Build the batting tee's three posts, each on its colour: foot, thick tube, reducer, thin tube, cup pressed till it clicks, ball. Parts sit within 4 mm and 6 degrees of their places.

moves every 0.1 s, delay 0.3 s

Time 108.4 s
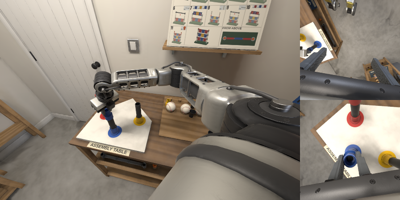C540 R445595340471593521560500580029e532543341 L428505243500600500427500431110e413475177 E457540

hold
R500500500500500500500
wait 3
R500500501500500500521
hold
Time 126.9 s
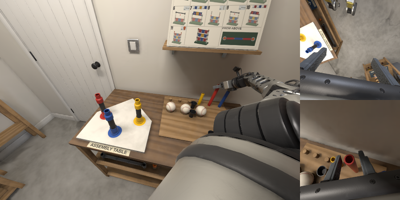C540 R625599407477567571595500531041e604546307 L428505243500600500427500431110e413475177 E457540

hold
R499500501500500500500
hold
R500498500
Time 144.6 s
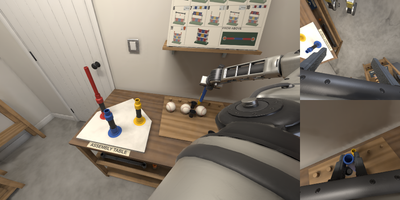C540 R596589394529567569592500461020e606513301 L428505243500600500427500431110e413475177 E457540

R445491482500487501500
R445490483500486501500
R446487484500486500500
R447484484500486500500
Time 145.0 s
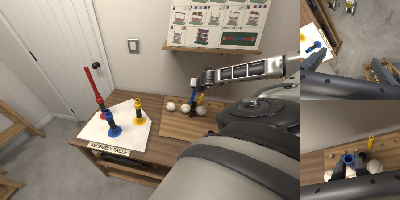C540 R570585385514567573598500481020e607513301 L428505243500600500427500431110e413475177 E457540

R447480485500486500500
R449476487500486500500
R453470490500487500500
R455467492500487500500
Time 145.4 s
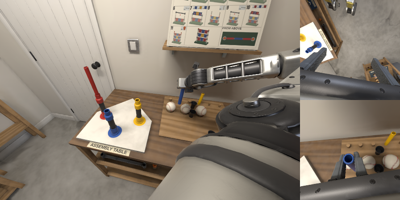C540 R550580379501567574600500499020e606514303 L428505243500600500427500431110e413475177 E457540

R453469490500486501500
R450475487500486501500
R448479484500486500500
R447482482500487500500
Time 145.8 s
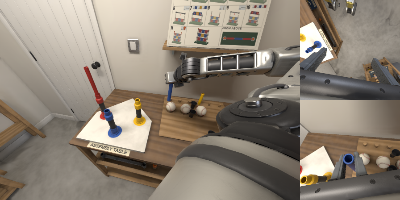C540 R529568374486567573598500519020e603518309 L428505243500600500427500431110e413475177 E457540

R447485481500487500500
R447487481500487500500
R446488481500487500500
R446488480500487501500e451519527
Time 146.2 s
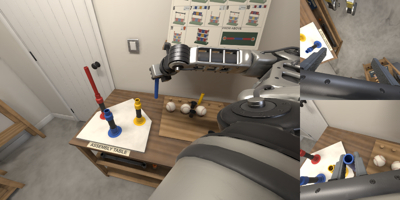C540 R505558366470567568592500540020e590531324 L428505243500600500427500431110e413475177 E457540

R446489479500487501500e450514523
R446490479500487500500e449510519
R446491478500487500500
R447491478500487501500
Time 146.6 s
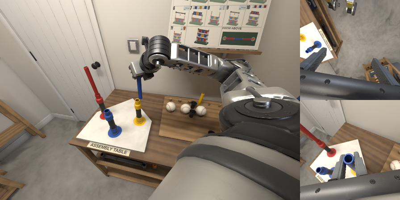C540 R485553359459567562583500555020e575539334 L428505243500600500427500431110e413475177 E457540

R449494479500488501500
R452496481501489500500
R462508484501491500500
R473520489500493501500
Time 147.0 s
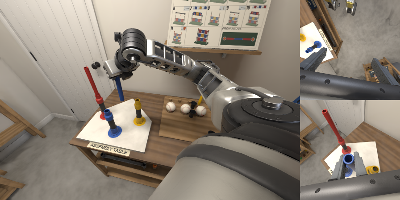C540 R462549349448567553571500570020e553543340 L428505243500600500427500431110e413475177 E457540

R486524494
R495520497
R499512499
hold
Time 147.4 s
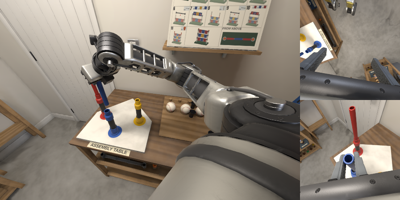C540 R444554342441567545561500580020e539547340 L428505243500600500427500431110e413475177 E457540

hold
R501500500
hold
R501502498500499499500
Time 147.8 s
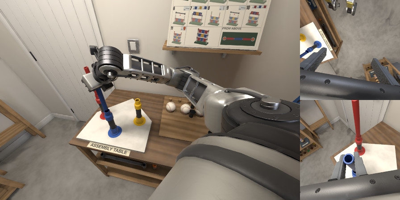C540 R444558342440567545561500580020e539549340 L428505243500600500427500431110e413475177 E457540

R501504497
R501505498
R501505499
R500505500
R500505500
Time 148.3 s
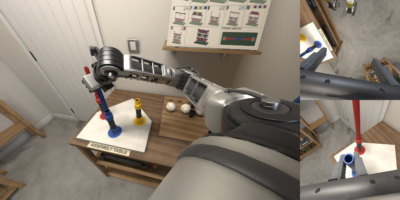C540 R444559341441567544560500580020e540549340 L428505243500600500427500431110e413475177 E457540

R500505500
R500505500
R500506500
R500506500
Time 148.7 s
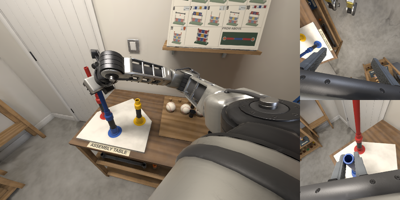C540 R444561341441567544560500580020e540550340 L428505243500600500427500431110e413475177 E457540

R500505500
R500505500
R501505500
R501505500
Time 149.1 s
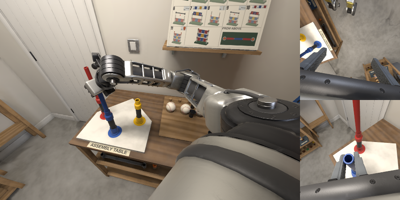C540 R444564341441567544560500580020e541551339 L428505243500600500427500431110e413475177 E457540

R500506500
R500506500
hold
hold
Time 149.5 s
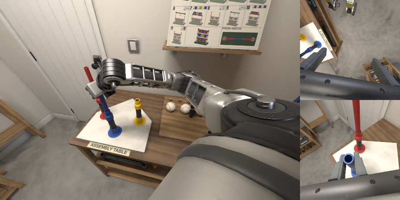C540 R444566341441567544560500580020e542552339 L428505243500600500427500431110e413475177 E457540

R500502500
hold
R500500500500500500500
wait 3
R500500500500500500521
hold
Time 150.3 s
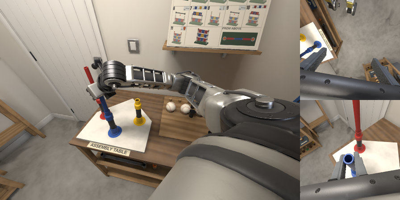C540 R444567341440567544560500580020e542553339 L428505243500600500427500431110e413475177 E457540

hold
hold
hold
R503492498500500499500
R507479495
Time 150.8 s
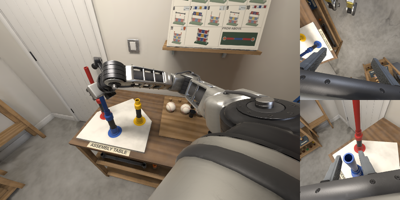C540 R444567341440567544560500580041e542553339 L428505243500600500427500431110e413475177 E457540

R509465493
R509456495500501500500
R513460500499503500500
R521472506499505499500
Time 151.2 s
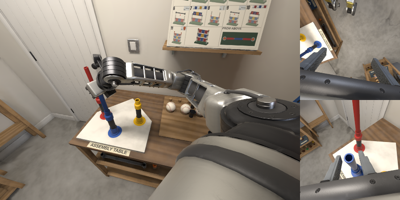C540 R446561340441567544560500580041e541549340 L428505243500600500427500431110e413475177 E457540

R532490513499507498500
R542507518498510498500
R548519521498512498500
R550524521498512498500
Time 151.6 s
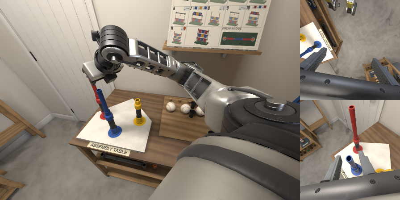C540 R452547340443568546563500578041e542543341 L428505243500600500427500431110e413475177 E457540

R550524521498512498500
R550524520498512498500
R549523520498512498500
R549523520498512498500
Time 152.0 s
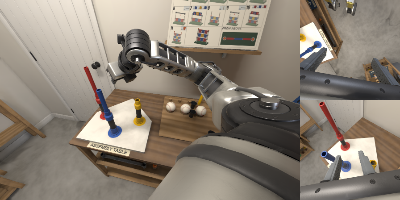C540 R474554349454571553576500565041e566543337 L428505243500600500427500431110e413475177 E457540

R550524520498512498500
R550524520497512498500
R550523520497512499500
R550523520497512499500
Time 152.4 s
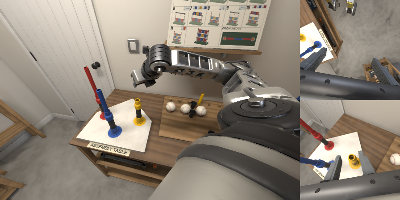C540 R492563357464573558585500553041e582538330 L428505243500600500427500431110e413475177 E457540

R550524519498512499500e519474475
R550524520498513499500
R549523520497512499500
R549523519497512499500
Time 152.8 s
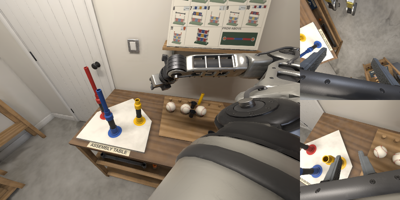C540 R513573366476576560593500537041e597524318 L427505243500600500427500431110e413475177 E457540

R545522517498511499500
R539519515498510499500
R535516515498509499500
R534513516498508500500
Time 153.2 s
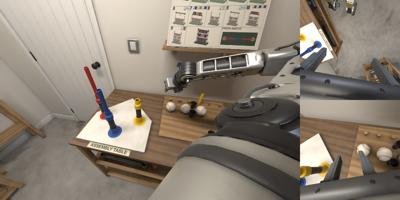C540 R535583374488579561598500519041e602516310 L428505243500600500427500431110e413475177 E457540

R538513519498509500500
R544515522498511500500
R547517524497512500500
R548516525497512500500
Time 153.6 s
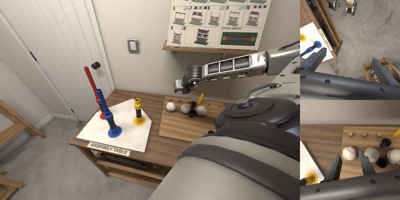C540 R552591382498581559600500504041e603514308 L428505243500600500427500431110e413475177 E457540

R549516525497512500500
R549516525498512500500
R549516524498512500500
R549516524497512500500
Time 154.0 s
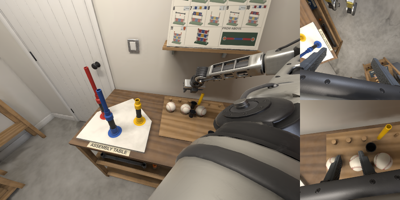C540 R573598392508583555599500487041e602516310 L428505243500600500427500431110e413475177 E457540

R548515524498512501500
R545514522498511501500
R536511518498509500500
R525508513499506500500
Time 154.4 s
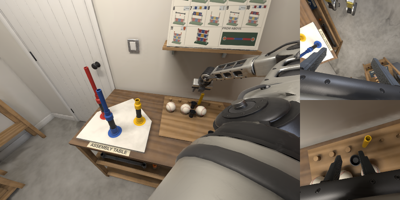C540 R591604402515585550596499472041e600521314 L428505243500600500427500431110e413475177 E457540

R514505507500503500500
hold
hold
R500501500
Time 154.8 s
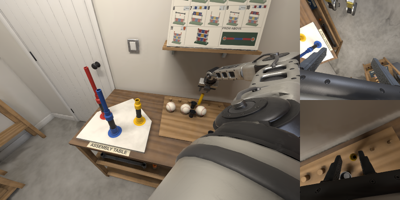C540 R606609409520587546591500460041e595529320 L428505243500600500427500431110e413475177 E457540

R500509500500501500500
R499518500
R499524500500501500500
R499525500
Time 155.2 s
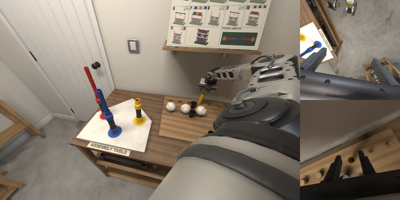C540 R608610410521587546591500459041e595530320 L428505243500600500427500431110e413475177 E457540

R500521500
R500515500
R500507500
R500503499
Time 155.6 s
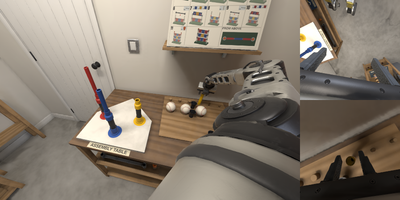C540 R608619410521587545591500457041e592535322 L428505243500600500427500431110e413475177 E457540

hold
R500500500500500500460
hold
hold
